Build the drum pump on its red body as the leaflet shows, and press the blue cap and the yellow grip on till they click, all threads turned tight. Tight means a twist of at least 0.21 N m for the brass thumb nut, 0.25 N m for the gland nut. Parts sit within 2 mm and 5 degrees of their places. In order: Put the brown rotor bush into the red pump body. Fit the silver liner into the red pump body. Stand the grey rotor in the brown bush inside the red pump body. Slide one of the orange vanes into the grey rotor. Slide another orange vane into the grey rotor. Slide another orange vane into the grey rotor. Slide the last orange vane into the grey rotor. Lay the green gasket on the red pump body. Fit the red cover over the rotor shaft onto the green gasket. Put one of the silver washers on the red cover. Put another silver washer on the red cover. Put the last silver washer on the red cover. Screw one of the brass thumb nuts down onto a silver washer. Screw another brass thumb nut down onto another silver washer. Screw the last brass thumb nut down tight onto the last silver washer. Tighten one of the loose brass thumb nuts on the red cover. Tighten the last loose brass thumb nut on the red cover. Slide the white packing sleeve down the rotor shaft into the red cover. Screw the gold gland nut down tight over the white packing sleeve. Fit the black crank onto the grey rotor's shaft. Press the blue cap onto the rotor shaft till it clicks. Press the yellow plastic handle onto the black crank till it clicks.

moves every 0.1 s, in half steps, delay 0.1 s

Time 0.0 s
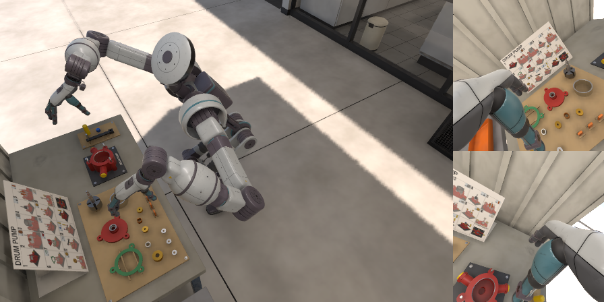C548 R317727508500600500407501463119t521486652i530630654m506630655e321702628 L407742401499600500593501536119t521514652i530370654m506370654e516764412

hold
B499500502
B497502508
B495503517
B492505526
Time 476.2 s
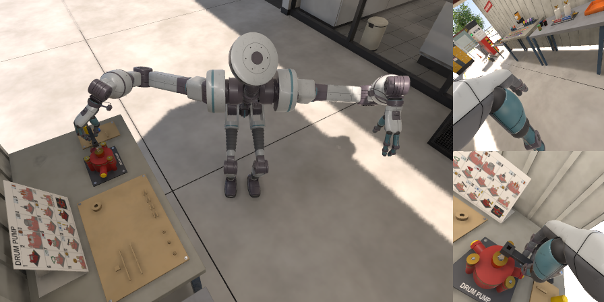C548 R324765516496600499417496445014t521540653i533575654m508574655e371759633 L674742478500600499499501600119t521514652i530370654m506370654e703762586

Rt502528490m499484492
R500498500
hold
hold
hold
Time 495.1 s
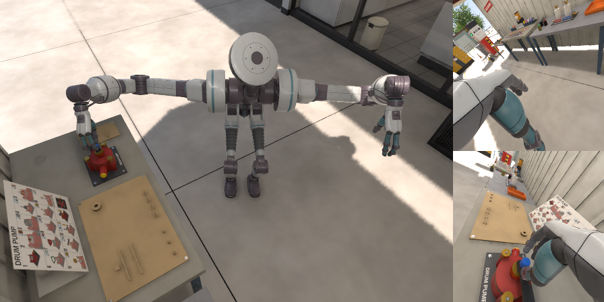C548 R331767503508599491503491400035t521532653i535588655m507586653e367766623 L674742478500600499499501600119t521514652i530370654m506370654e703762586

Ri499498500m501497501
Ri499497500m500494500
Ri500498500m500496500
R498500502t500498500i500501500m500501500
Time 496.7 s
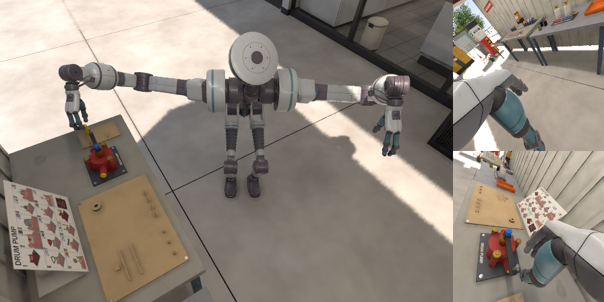C548 R311758532504600493491493401040t521528653i534588655m509588654e370766629 L674742479500600499499501600119t521514652i530370654m506370654e702762586

R461528554502508502500e514506527
R450544569502508502500
R445556576504510503500
R447560572503510505500
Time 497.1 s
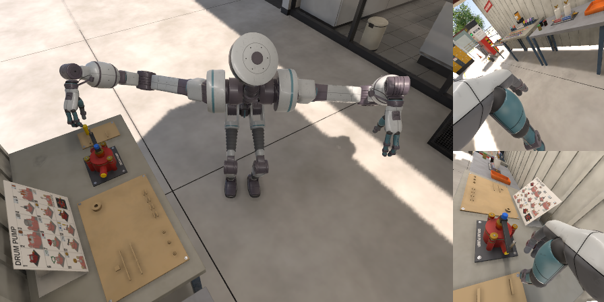C548 R302765545502600494485495401040t521528653i534588655m509588654e373767635 L674742478500600499499501600119t521514652i530370654m506370654e703763586

R452560567501510504500
R455554562502508502500
R466542549502506502500
R476530533502504502500
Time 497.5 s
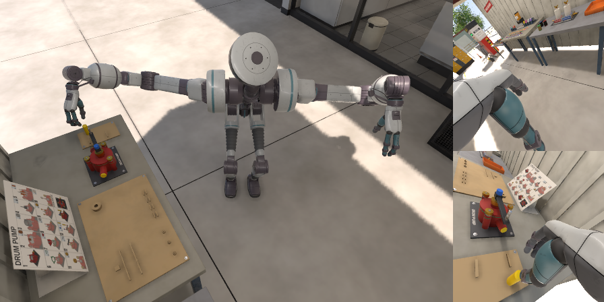C548 R291778559500600496479496402040t521528653i534588655m509588654e377772641 L674742478500600499499501600119t521514652i530370654m506370654e703763586

R487514516
hold
hold
hold
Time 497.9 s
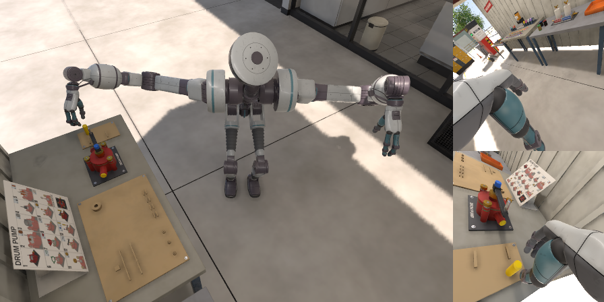C548 R289780563499600496478496403040t521528653i534588655m509588654e378773642 L674742478500600499499501600119t521514652i530370654m506370654e703763586

R500500500
hold
R504506499
R514516498500502500500
R518526499
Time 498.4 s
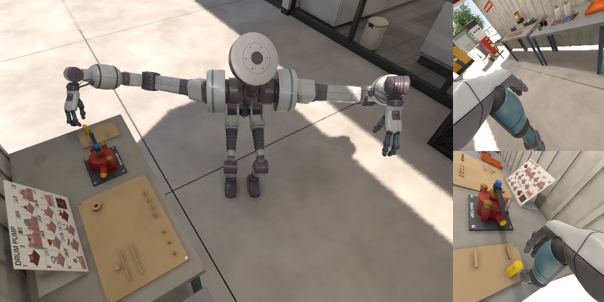C548 R290781562499600496478496403040t521528653i534588655m509588654e379773642 L674742478500600499499501600119t521514652i530370654m506370654e703762586

R512532500e514510516
R504536499e510508512
R500538500e507514505
R500534500500500500500
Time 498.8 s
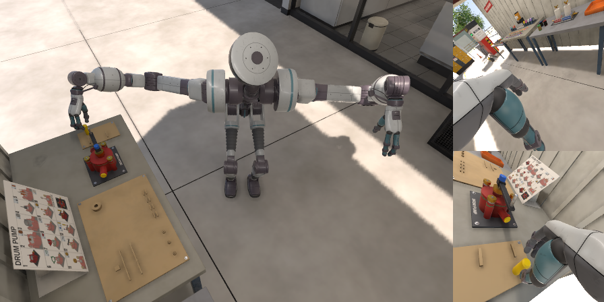C548 R292789562499600496477496403040t521528653i534588655m509588654e381776645 L674742478500600499499501600119t521514652i530370654m506370654e703762586

R500530500
R500520500
R500510500
hold
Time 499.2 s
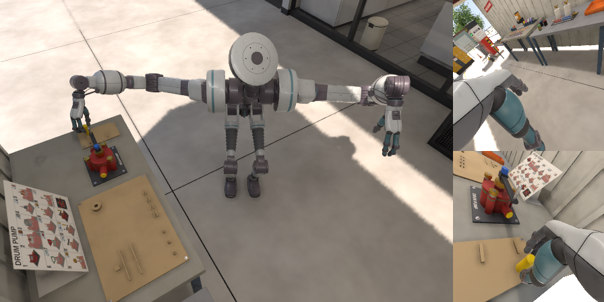C548 R292794562499600496477496403040t521528653i534588655m509588654e383779646 L674742478500600499499501600119t521514652i530370654m506370654e703763586

hold
R500500500
hold
Rt500504500i500497500m500497500
Rt500505500i500495500m500495500
Rt500505500i500495500m500495500
Rt500505500i500495500m500495500
Rt500504500i500495500m500495500
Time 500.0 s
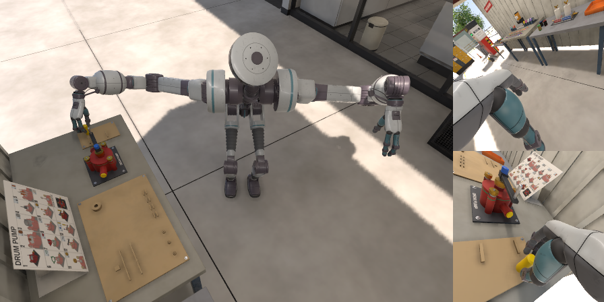C548 R292794562499600496477496403031t521532653i534584655m509584655e383779646 L674742478500600499499501600119t521514652i530370654m506370654e703763586

Rt500504500i500495500m500495500
Rt500504500i500495500m500495500
Rt500504500i500495500m500495500
Rt500501500i500495500m500495500
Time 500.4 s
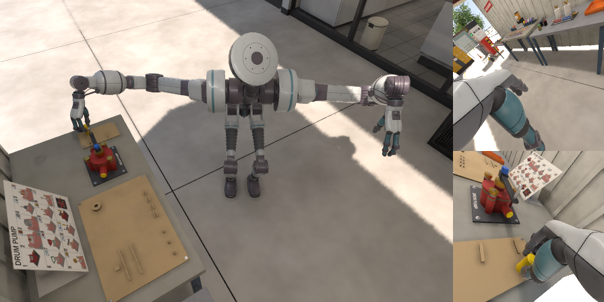C548 R292794562499600496477496403021t521537653i534578655m509578655e383779646 L674742478500600499499501600119t521514652i530370654m506370654e703763586

Ri500499500m500499500
Rt501507498i500498499m500497498
Rt501515496i499495498m500495497
Rt502520494i499492497m499492496
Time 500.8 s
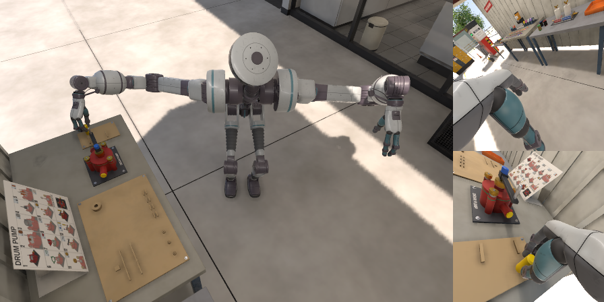C548 R292794562499600496477496403019t521536654i534576655m509576655e383779646 L674742478500600499499501600119t521514652i530370654m506370654e703763586

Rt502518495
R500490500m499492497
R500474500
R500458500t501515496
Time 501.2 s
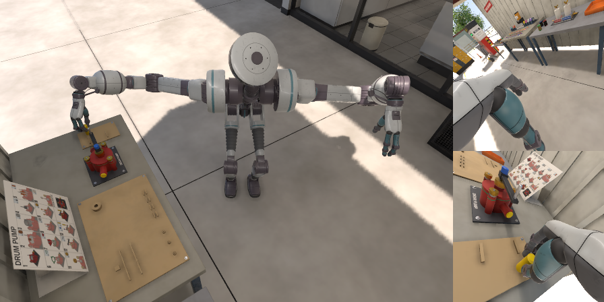C548 R292794562499600496477496403016t522539653i534576654m508576654e383779646 L674742478500600499499501600119t521514652i530370654m506370654e703763586

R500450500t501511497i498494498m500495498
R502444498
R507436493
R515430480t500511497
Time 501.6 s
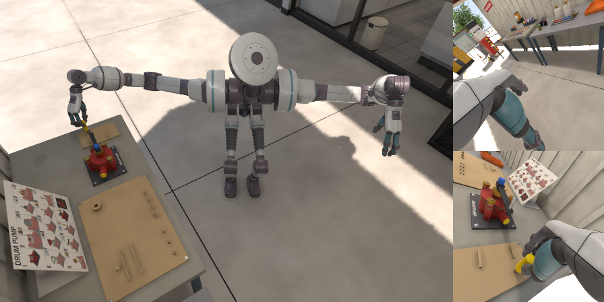C548 R292783562499600496477496403016t522539653i534576654m508575654e381775644 L674742478500600499499501600119t521514652i530370654m506370654e703763586

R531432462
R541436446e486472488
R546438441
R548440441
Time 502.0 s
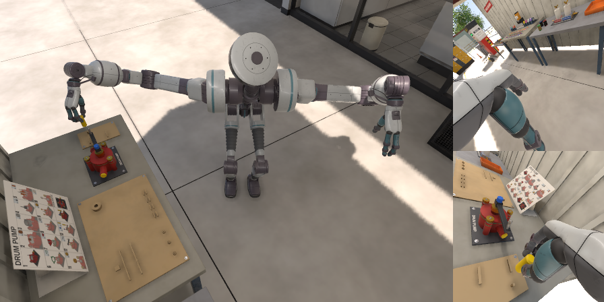C548 R298768554499600496477496403016t521539653i534576654m508575654e377769642 L674742478500600499499501600119t521514652i530370654m506370654e703762586

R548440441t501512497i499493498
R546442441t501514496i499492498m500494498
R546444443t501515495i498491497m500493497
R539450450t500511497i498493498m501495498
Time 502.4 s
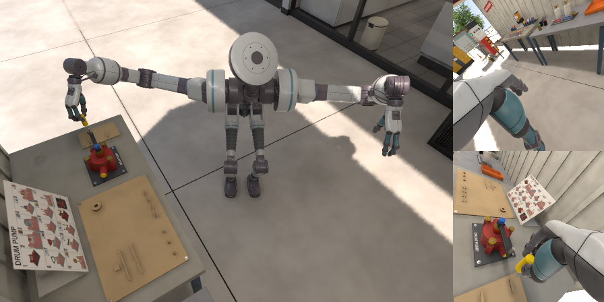C548 R308755541499600497477496403016t522539653i534576654m508575654e374764637 L674742478500600499499501600119t521514652i530370654m506370654e703762586

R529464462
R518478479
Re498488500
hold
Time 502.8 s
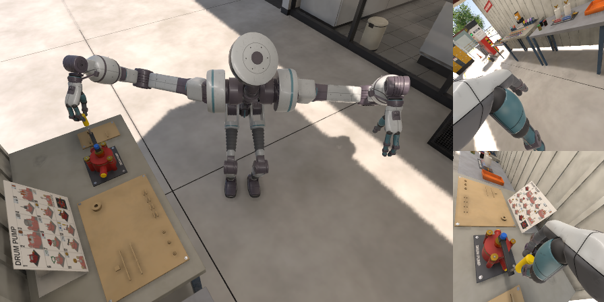C548 R315747533499600497477496403016t521539653i534576654m509575654e371761632 L674742478500600499499501600119t521514652i530370654m506370654e703762586

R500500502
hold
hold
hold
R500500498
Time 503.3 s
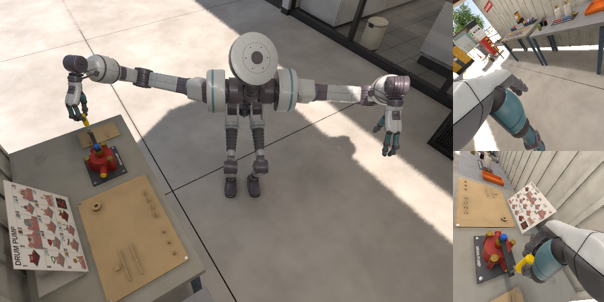C548 R315747533499600496477496403016t521539653i534576654m509575654e371760632 L674742478500600499499501600119t521514652i530370654m506370654e702762586

hold
hold
hold
R496496499497500495500
R490492496493500491500
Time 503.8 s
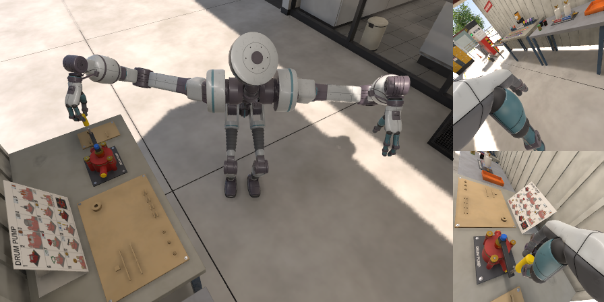C548 R315746532499600496477496403016t521539653i534576654m509575654e371760632 L674742478500600499499501600119t521514652i530370654m506370654e703762586

R492496497493500493500
hold
R500500500
R500498500
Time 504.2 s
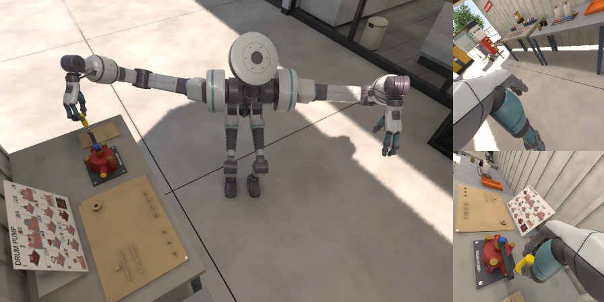C548 R314746532504600492477493403016t521539653i534576654m509575654e370761631 L673742478500600499499501600119t521514652i530370654m506370654e702762586

hold
R502502502500502502500
R503504505497502504500
R504504503
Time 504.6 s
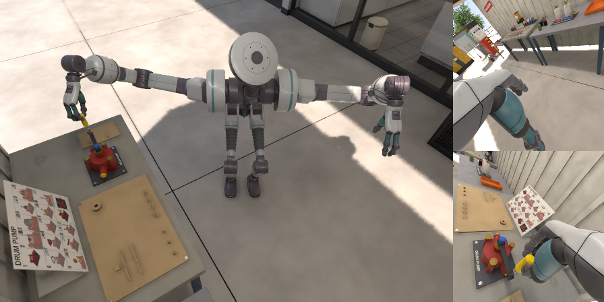C548 R314746532503600492476493403016t521539653i534576654m509575654e370761631 L674742478500600499499501600119t521514652i530370654m506370654e702762586

R502506500
R500510500
R500512500
R500510500
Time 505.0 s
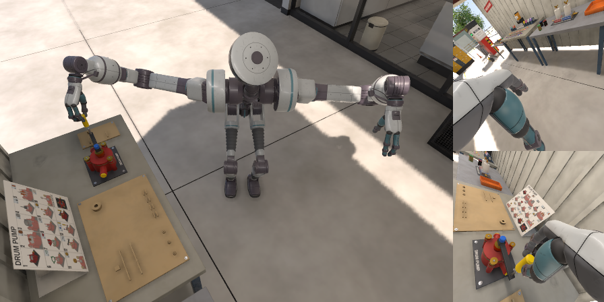C548 R314748532502600491476492403016t521539653i534576654m509575654e371762633 L674742478500600499499501600119t521514652i530370654m506370654e702762586

R500510500
R500510498
R500512498
R500512500
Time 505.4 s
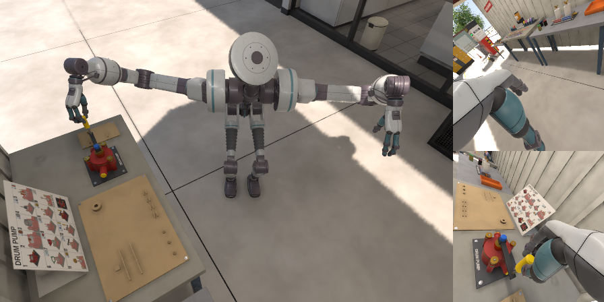C548 R315750532502600491476492403016t521539653i534576654m509575654e372763634 L674742478500600499499501600119t521514652i530370654m506370654e703762586

R500510500
R500510500
R500510500
R500510500
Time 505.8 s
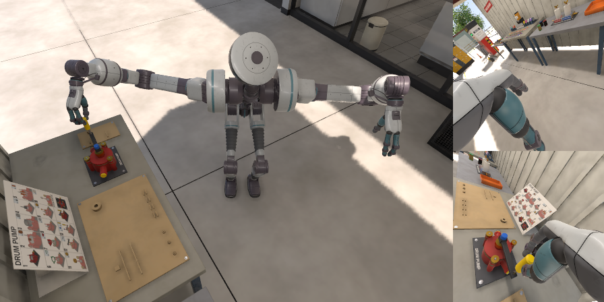C548 R315752532502600491476492403016t521539653i534576654m509575654e372764634 L674742478500600499499501600119t521514652i530370654m506370654e702762586

R500510498
R500512498
R500512498
R500510500
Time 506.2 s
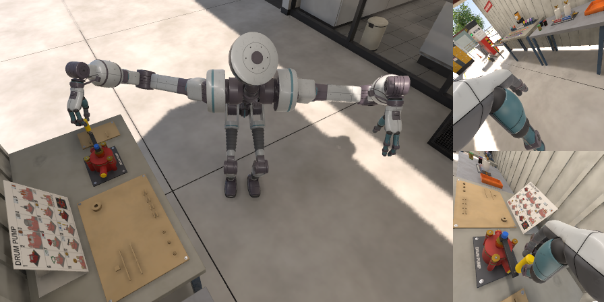C548 R315755532502600491476492403016t521539653i534576654m509575654e373765635 L674742478500600499499501600119t521514652i530370654m506370654e703762586

R500510500
R500512498
R500512498t501511497m500496499
R500510500
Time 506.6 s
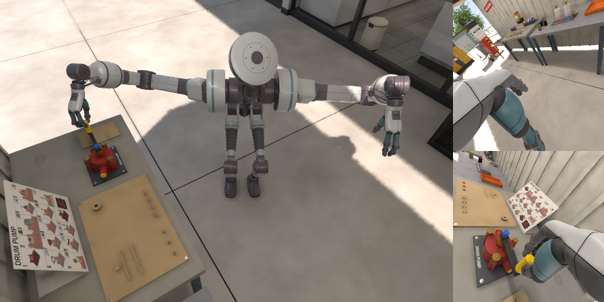C548 R315757531502600491476492403016t521539653i534576654m509575654e374766636 L674742478500600499499501600119t521514652i530370654m506370654e703762586

R500510500
R500512500
R500512498
R500510498
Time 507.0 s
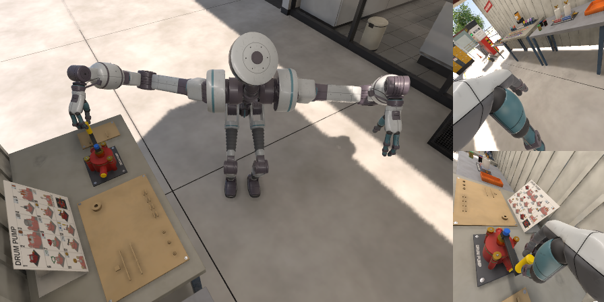C548 R315760531502600491476492403016t521539653i534576655m509576654e374767637 L674742478500600499499501600119t521514652i530370654m506370654e703762586

R500510498
R502510498
R502510500
R500506500
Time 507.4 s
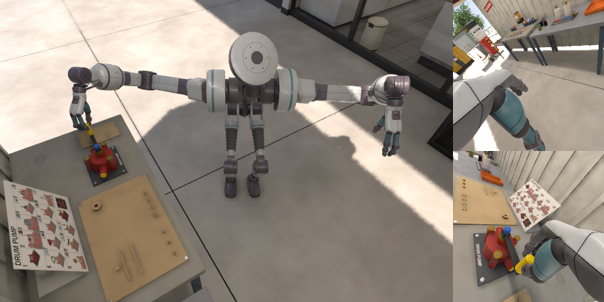C548 R315762531502600491476492403016t521539653i534576654m509575654e375768637 L674742478500600499499501600119t521514652i530370654m506370654e702762586

R500500500t502514496i499492497m500495498
R500500498t502515496i498491497m500494498
hold
hold
hold
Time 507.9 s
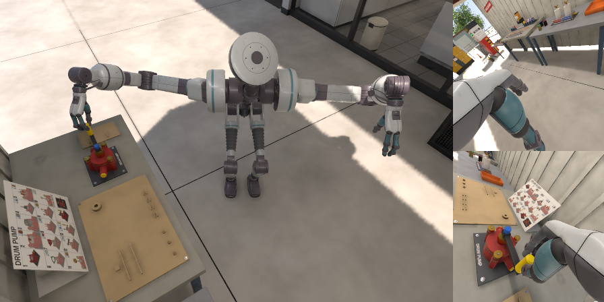C548 R315762531502600491476492403016t521539653i534575654m509575654e375768637 L674742478500600499499501600119t521514652i530370654m506370654e702762586

hold
Rt502516495
Rt503528490i498486495m499489495
R500500498500498500500t505538483i497480492m499483492
R500504498t505539483
R500508498i496479492m499482492
R500512498
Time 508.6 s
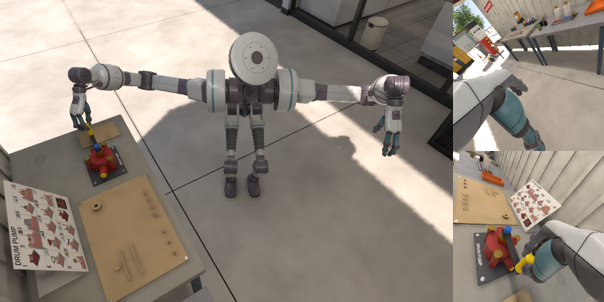C548 R315762531502600491477492403014t521541652i535575654m509575654e375768637 L674742478500600499499501600119t521514652i530370654m506370654e702762586

R500516498
R501518496
R499522496
R499524496t505539483i496481493m499482491
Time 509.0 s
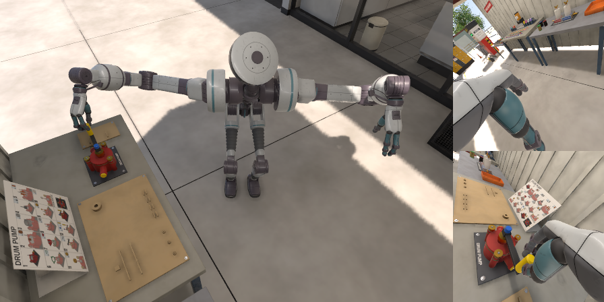C548 R315763532501600491477491403014t521540653i534574654m508574654e375769638 L674742479500600499499501600119t521514652i530370654m506370654e702762586

R499528496
R501528494
R496504497500500500500
R497504493
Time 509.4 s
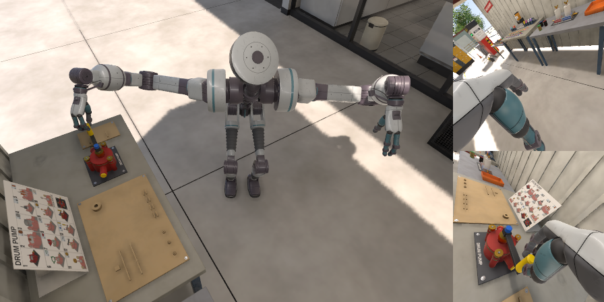C548 R315763532501600491477491403013t520540652i534574654m507574654e375770638 L674742479500600499499501600119t521514652i530370654m506370654e702762586

hold
hold
R502504498
hold
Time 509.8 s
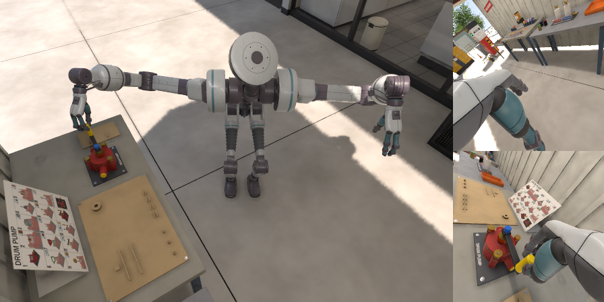C548 R315763531502600490477491403014t520540653i534574654m507574654e375770637 L674742479500600499499501600119t521514652i530370654m506370654e702762586

R501506496502500500500
R503502494504502501500
R505496495506502503500
R507496495
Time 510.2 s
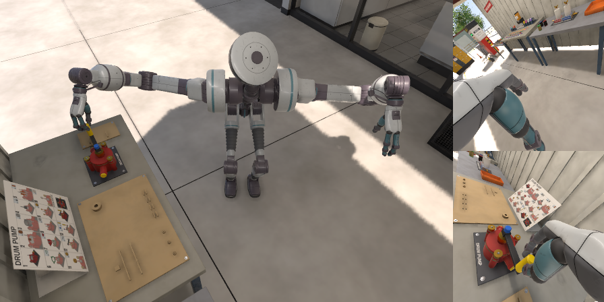C548 R315763531501600492476492403014t520540653i534574654m507574654e375769637 L674742479500600499499501600119t521514652i530370654m506370654e702762586

R505498497
R502504498
R500508500496500497500
R500508500
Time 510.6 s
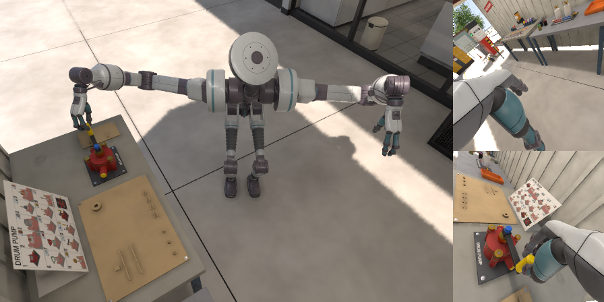C548 R315762531501600492476493403014t520540653i534574654m507574654e375769637 L674742479500600499499501600119t521514652i530370654m506370654e702762586

R500506498
hold
hold
R500500498500500500500
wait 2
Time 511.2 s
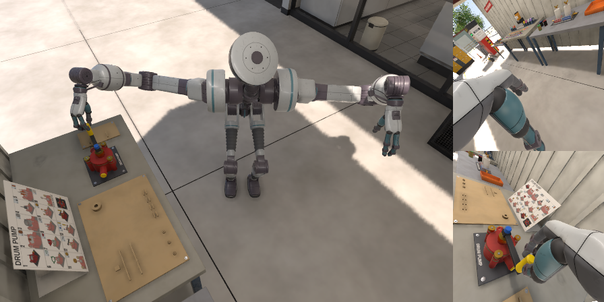C548 R315763532501600491476491403014t520540653i534574654m507574654e375770638 L674742479500600499499501600119t521514652i530370654m506370654e703762586

hold
R500500500
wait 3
R500504498t505530489i497486495m500486494
R500506498500498500500t501511497i499495498m500495498
Rt500499500i500501500m500501500
hold
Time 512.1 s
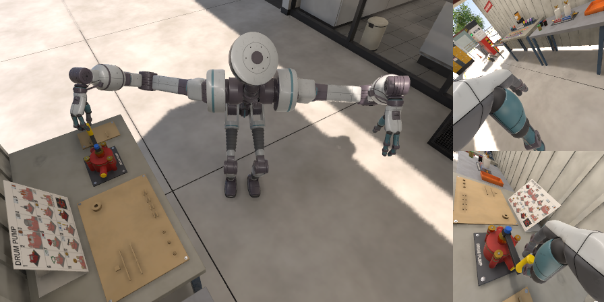C548 R315763532502600491476491403014t520540653i534574654m507574654e375770637 L674742478500600499499501600119t521514652i530370654m506370654e702762586

Ri500501500m500501500
R500502500t500500499i500501500m500501500
R500492500t500498500i500503500m500503500
R500478500500502500500t501494500i500508500m501508500
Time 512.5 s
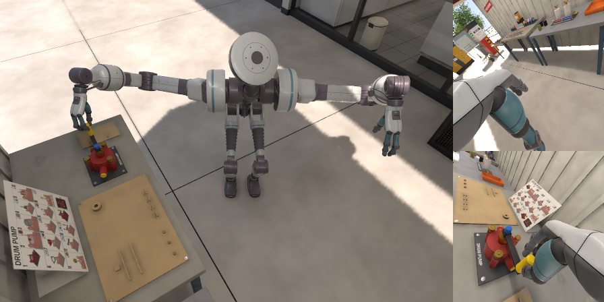C548 R315763532502600491477491403019t520537653i534577655m507577654e375770637 L674742478500600499499501600119t521514652i530370654m506370654e703762586

R500466500t501491501i499512500m501512500
R500462500t501492500m501510500
R502466500t501495500i500505500m501505500
R500472500
